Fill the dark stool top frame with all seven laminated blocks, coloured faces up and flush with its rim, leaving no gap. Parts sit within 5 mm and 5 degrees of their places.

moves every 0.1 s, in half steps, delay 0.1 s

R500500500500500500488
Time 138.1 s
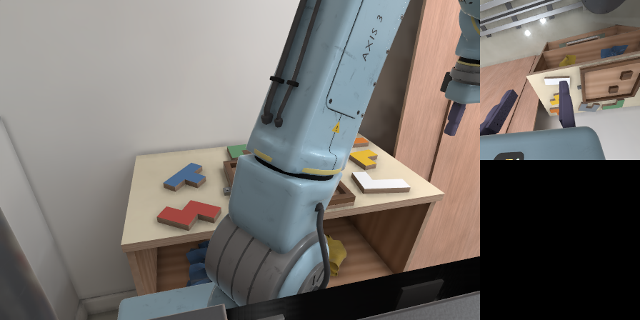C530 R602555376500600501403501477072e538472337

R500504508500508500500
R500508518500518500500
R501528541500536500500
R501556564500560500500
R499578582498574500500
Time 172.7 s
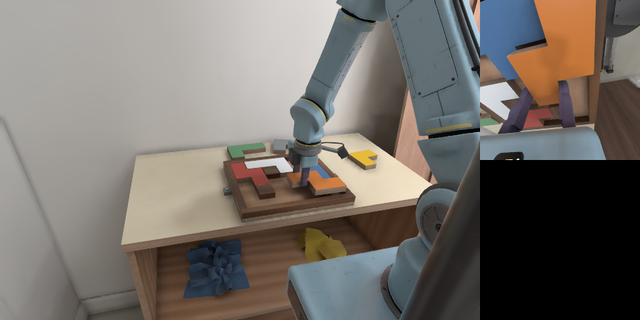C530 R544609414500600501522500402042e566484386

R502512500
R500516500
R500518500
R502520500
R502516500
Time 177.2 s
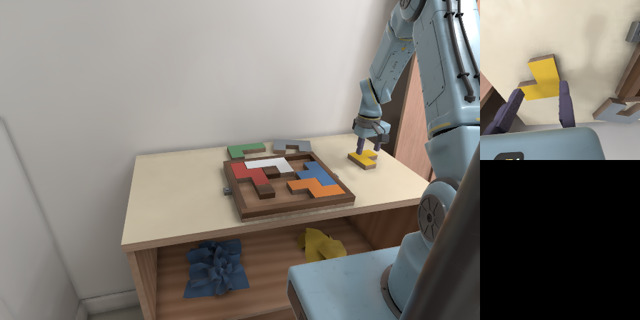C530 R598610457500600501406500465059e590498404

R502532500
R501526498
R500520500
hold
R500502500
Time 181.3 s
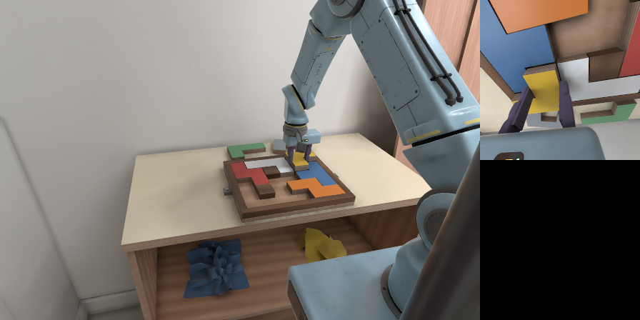C530 R541610444500600501403500476042e554495395

R500510500
R500508500
R498508500
hold
hold
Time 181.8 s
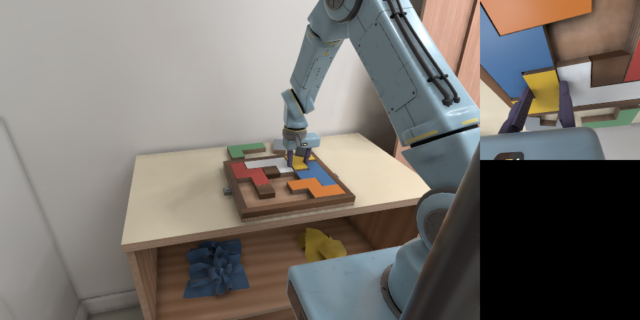C530 R541612444500600501403500475042e553496396

hold
R500500500500500500517
hold
hold
hold
hold
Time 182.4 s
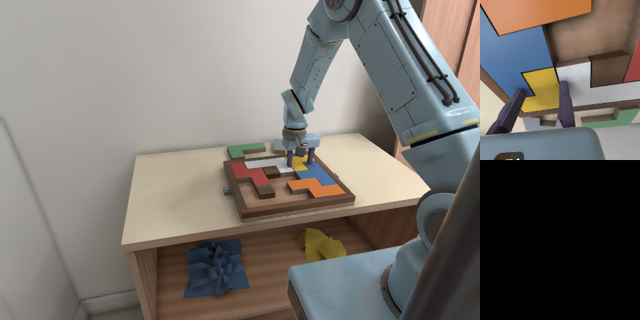C530 R541612444500600501403500475059e553496396

hold
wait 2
R500486500
R499472502500502500500
R503460514500504500500
R509460531500508500500
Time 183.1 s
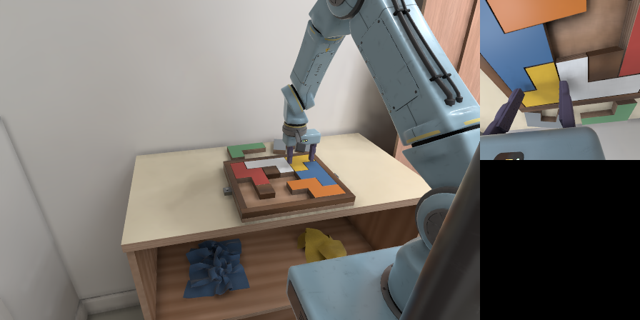C530 R541607445500600501403500477059e554494394

R520472559500516500500
R528490584500522500500
R534504599498526500500
R534512601500528500500
R534518599502526500500
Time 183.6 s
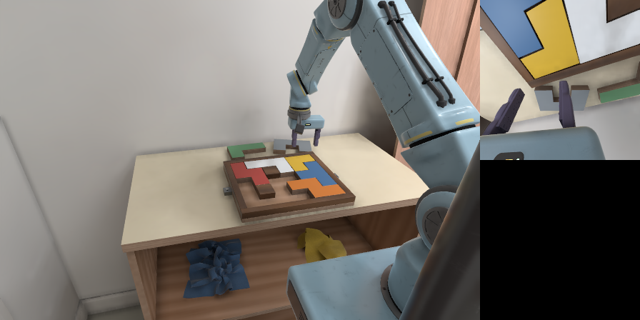C530 R548604467500600500400500497059e557503403

R530522591500524500500
R522520567500518500500
R514514542502512500500
R505506519
hold
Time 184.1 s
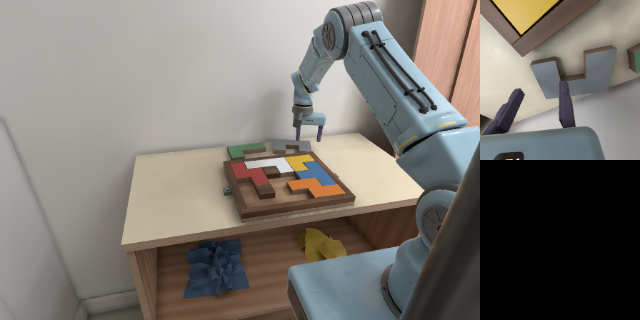C530 R554608483500600501401500511059e558515413

hold
hold
R500510498
R500522498
R500530500
R500530500
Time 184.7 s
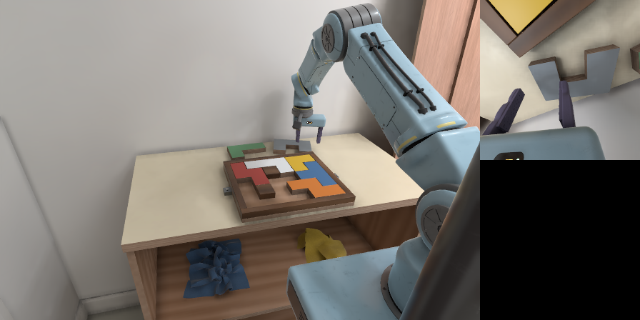C530 R554611482500600501401500511059e558517414

R500526500500500502500
R500520500
hold
hold
hold
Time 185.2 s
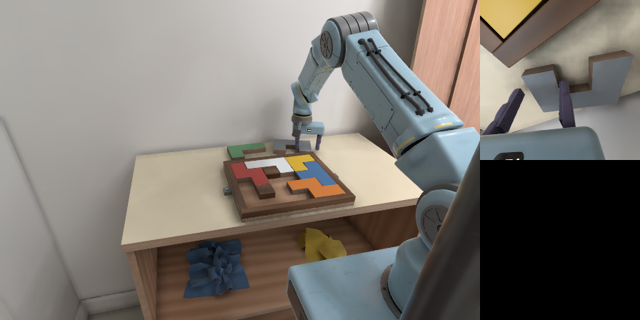C530 R553616482499600501401499511059e559519415

hold
R500500500500500500470
hold
hold
hold
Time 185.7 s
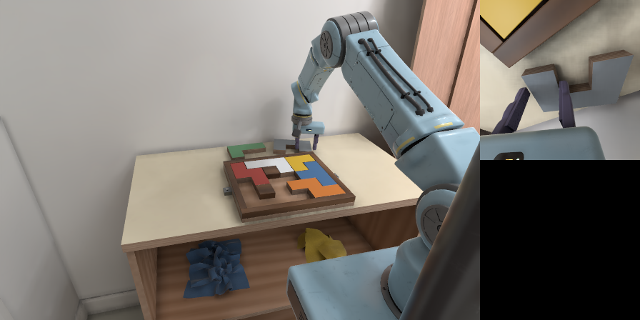C530 R554616482499600501401499511043e559519415

hold
hold
R500498500
R500484500
R500468500
R499448496500496500500
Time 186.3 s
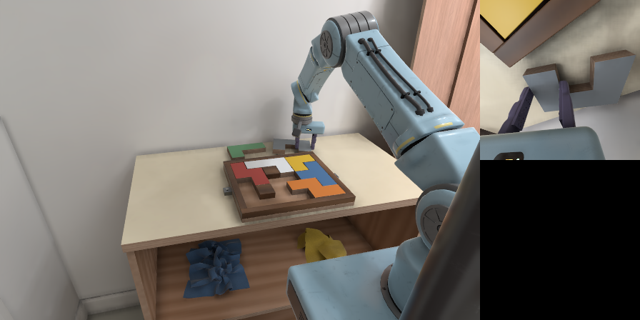C530 R554614482499600501401499511042e559517414

R497436488500488500500
R489444464500466500500
R483466436500440500500
R475484413500418500500
R472494400500404500500
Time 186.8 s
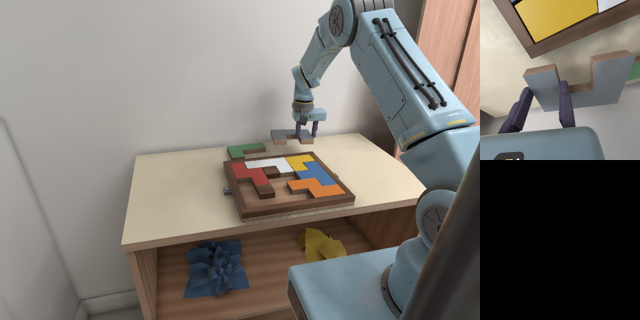C530 R550602470499600501405500470042e561503405

R470498392500398500500
R470500390500398500500
R472504392500398500500
R472510393498400500500
R473516397498402500500
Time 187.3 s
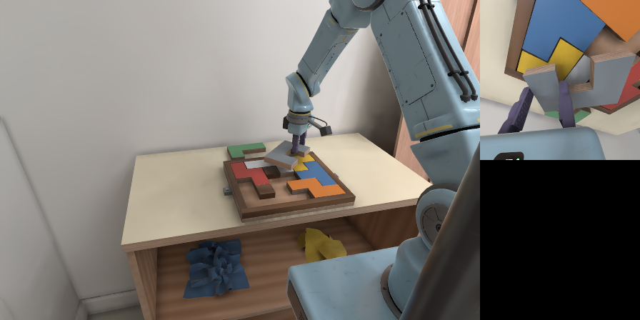C530 R543603443500600501462501407042e566490393

R474518408500412500500
R481516429500434500500
R489510455500458500500
R495504481498480500500
hold
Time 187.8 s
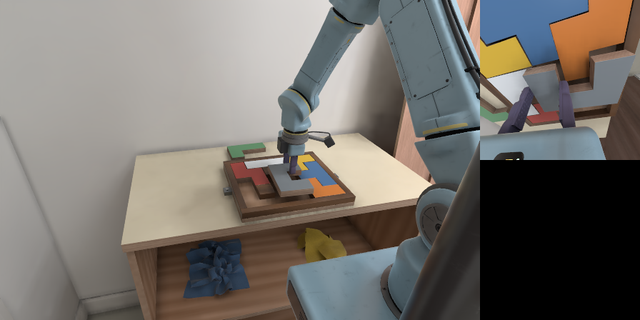C530 R538607424500600500524500403042e565487390

hold
hold
R498502500
R498506500
R500508500
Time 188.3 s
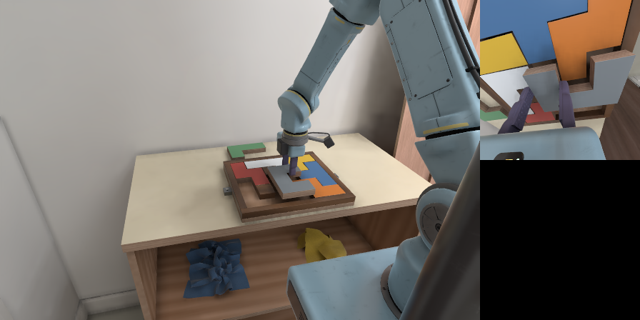C530 R538607424500600500524500403042e565488390

R500510500
R500512500
R500514500
R500514500
R502512500
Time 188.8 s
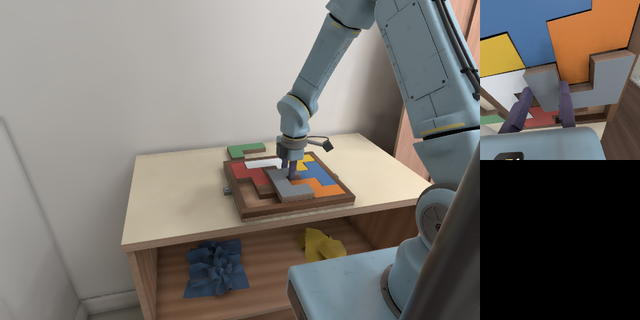C530 R538610424500600500524500403042e564490392

R502508500
R502506500500502500500
hold
hold
hold
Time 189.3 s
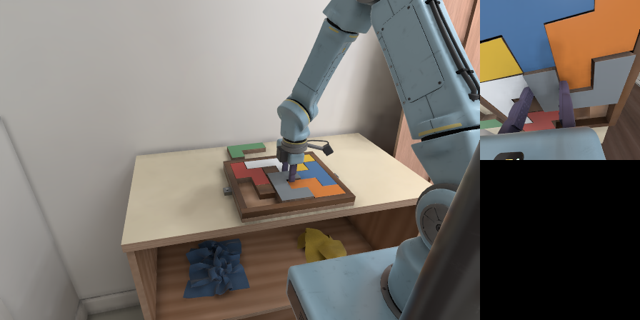C530 R538612424500600500523500403042e563490393

R500500500500500500517
hold
hold
hold
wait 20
R500488498
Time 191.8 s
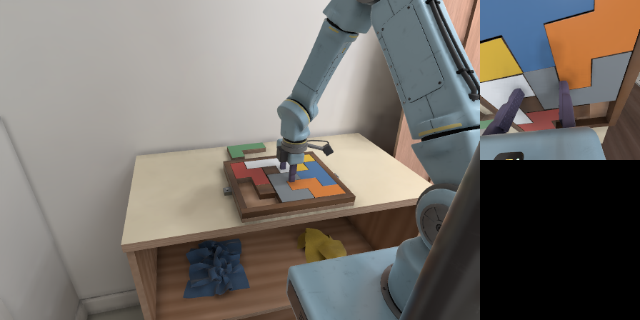C530 R538612424500600500523500403059e563490393

R498472499
R490458509500510500500
R479458524500522500500
R457472545500542500500
R439488564500560500500
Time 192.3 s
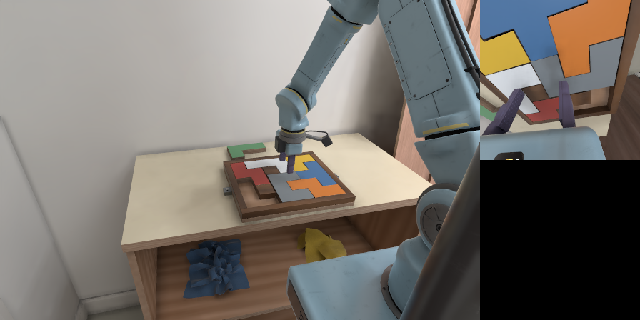C530 R535604427500600500512500401059e563488390

R427500573500570500500e435538520
R426502575500574500500
R424502576500574500500
R425504580502576500500
R422508578502576500500
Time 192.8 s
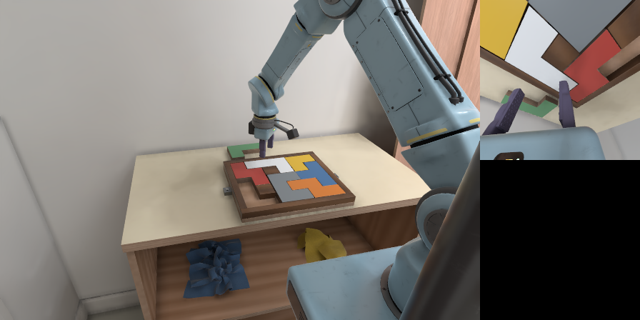C530 R515603447500600500447499415059e545500396

R424514576500576500500
R429520575500572500500
R434520569502566500500
R449516551502548500500
R469510532502530500500
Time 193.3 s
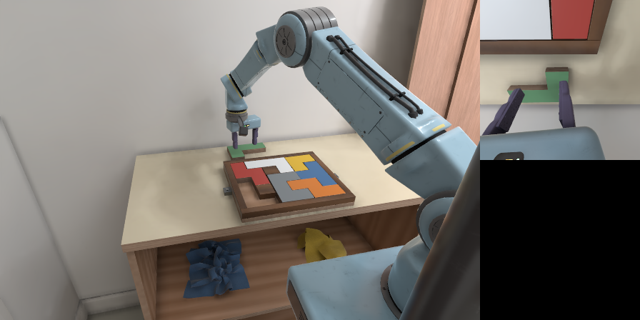C530 R495607467500600500406500466059e530522403

R487504515502516501500
R497502505500504502500
hold
hold
R500510500
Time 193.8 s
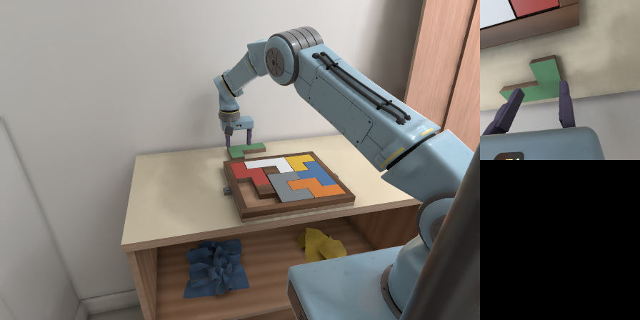C530 R493608470499600501403500475059e529525404

R500520500
R500530500
R500530500
R500526500
R500518500
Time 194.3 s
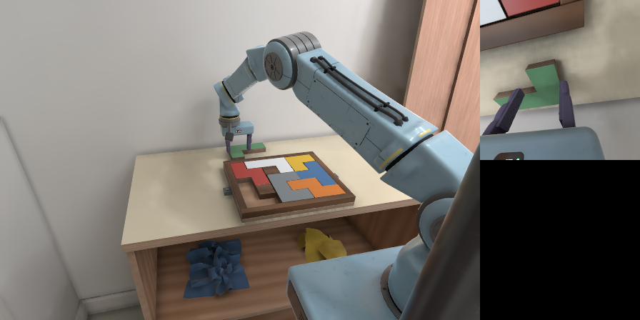C530 R493615470500600501403500475059e528529405

hold
hold
hold
R498500500500500500470
hold
hold
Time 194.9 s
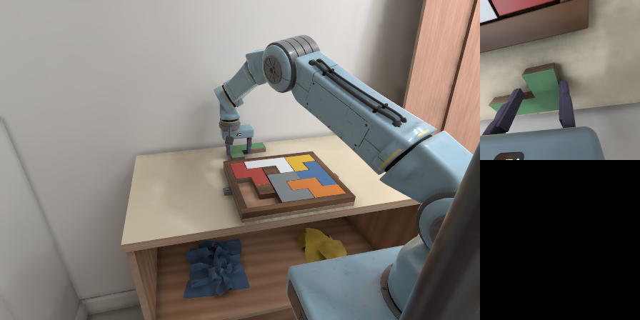C530 R493616470499600501403500475057e528530405

hold
hold
hold
R500492500
R500478500
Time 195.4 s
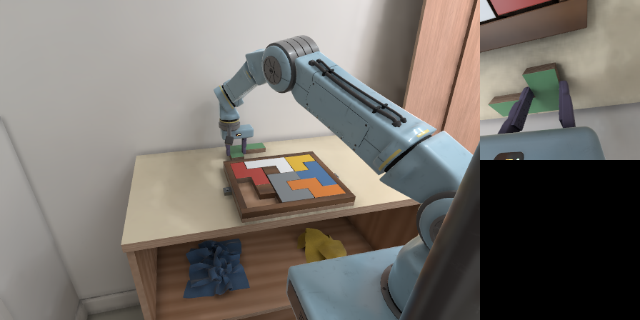C530 R493616470499600501403500475042e528529405

R501458498500498498500
R502438493501496498500
R508440475502484500500
R520454448500468500500
R531476423498452500500
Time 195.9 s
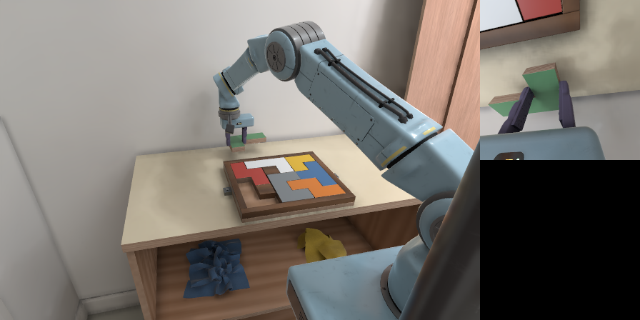C530 R494604466500600501406500466042e531516400

R537490405500440500500
R540496394500436500500
R543498387500432498500
R543500389500432498500
R543502389498432499500
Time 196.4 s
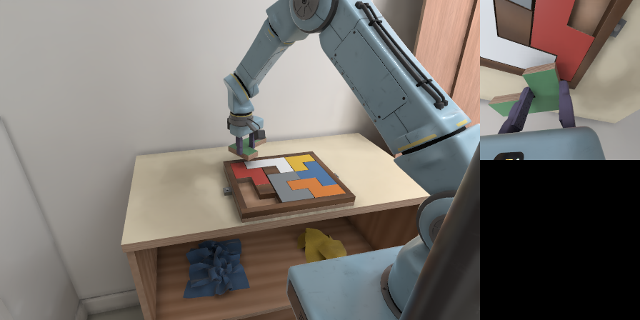C530 R505602439500600501440501420042e541495388

R545504386498430500500
R543510389500432500500
R544514391500434500500
R541516396500436498500
R536516411498446499500
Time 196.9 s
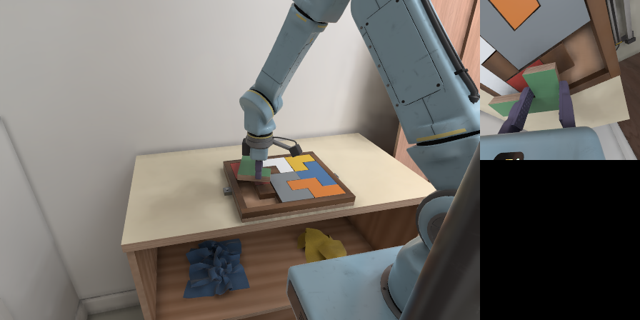C530 R516604409500600501500501400042e549484378

R524512437498462500500
R512506466500480500500
R505502486500492500500
R501500498
hold
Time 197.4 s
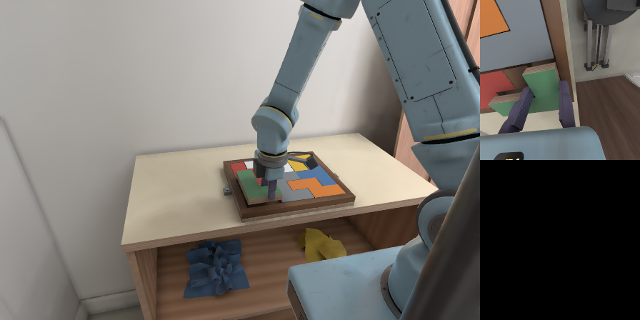C530 R521607397500600500525500403042e550483376

hold
R500502500
R500506502500502502500
R499508502
R499508502
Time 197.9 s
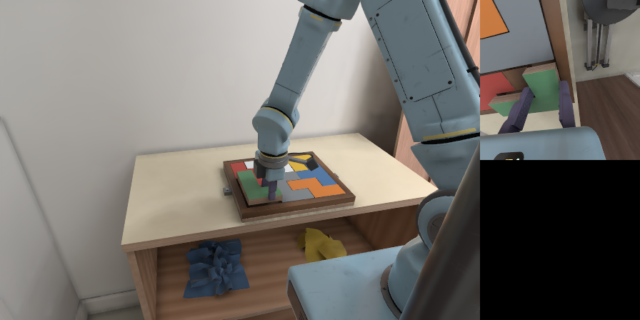C530 R521608397499600500524500403042e550483377

R500510500
R500514500
R500514500
R500512500
R500510498
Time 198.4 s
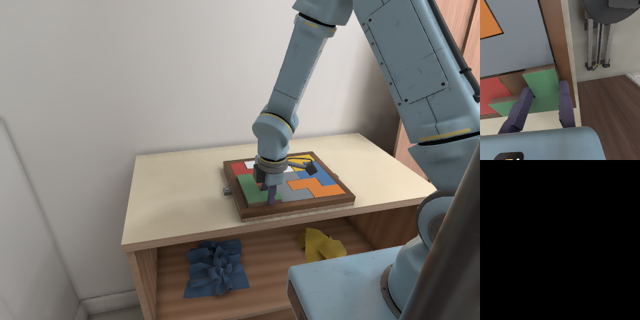C530 R521612397499600500524500403042e548485379

R500508498
hold
hold
hold
R500500500500500500517
hold
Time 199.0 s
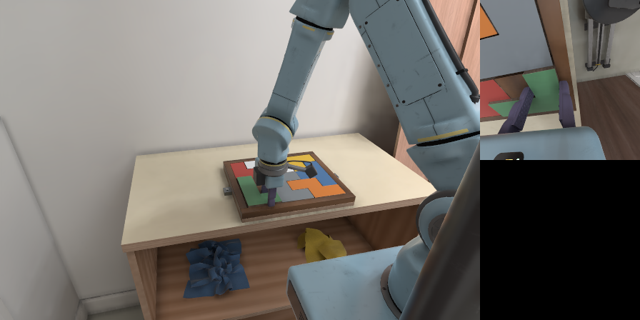C530 R521612397500600500524500403048e547486379

hold
hold
hold
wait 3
R500482498
R502460500
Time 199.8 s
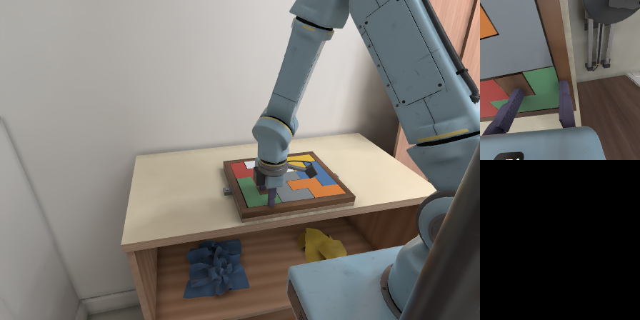C530 R521611397499600500524500403059e548485378

R513436509
R526422525
R552414545
R573412563
R586412576
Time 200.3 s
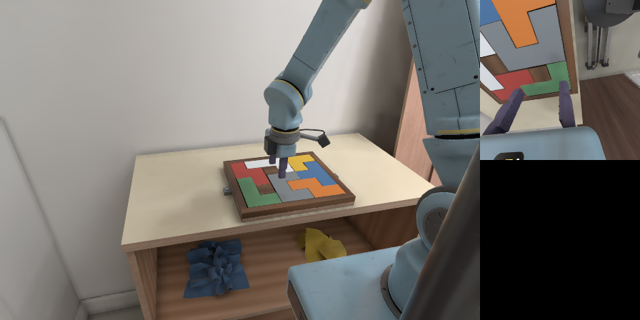C530 R531590406499600500524500403059e567475370

R591416579500502498500
R590436577
R583458571
R562480553
R537494532
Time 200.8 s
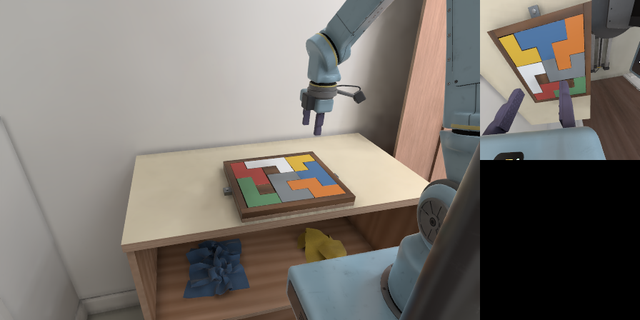C530 R554575424500600500523500403059e579472367

R516500517
hold
hold
hold
hold
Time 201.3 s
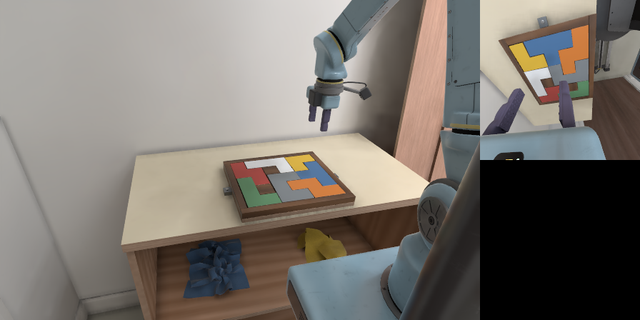C530 R556575426500600500523500403059e580472368

hold
hold
hold
hold
hold
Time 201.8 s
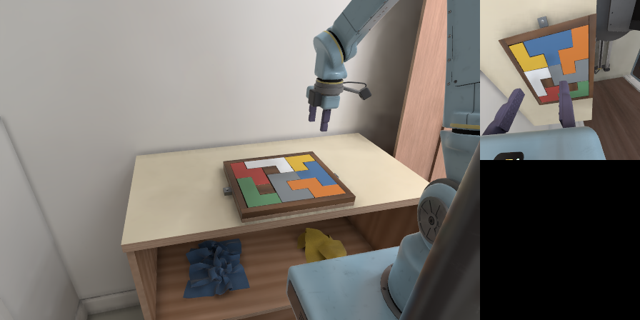C530 R556575426500600500523500403059e580472368

hold
hold
hold
hold
hold
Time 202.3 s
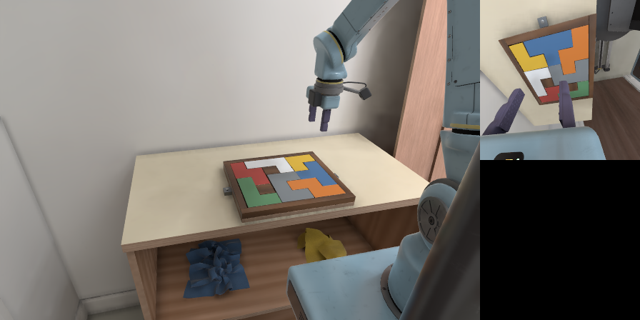C530 R556575426500600500523500403059e580472368

done
